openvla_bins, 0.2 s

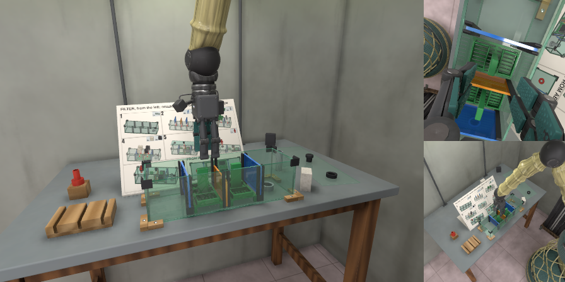R -16 21 616, 3 96 27, -28 -25 93, 60. Base. Camera 341, -3 -96 -27

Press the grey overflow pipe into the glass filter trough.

154 114 146 128 128 128 138 128 128 128
